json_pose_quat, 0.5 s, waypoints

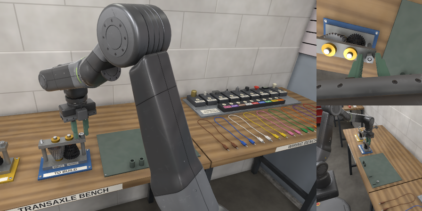R 549 209 114, 0 0 -100, 28 -96 0, 26. Base. Camera -138 215 564, 82 -36 -45, -38 -92 6
{"arm": {"position": [0.549, 0.209, 0.114], "rotation": [0.000, -0.990, -0.141, 0.000], "gripper": 0.026}, "base": [0.000, 0.000, 0.000]}

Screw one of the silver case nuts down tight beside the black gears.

{"arm": {"position": [0.549, 0.209, 0.113], "rotation": [0.001, -0.749, -0.663, 0.001]}}
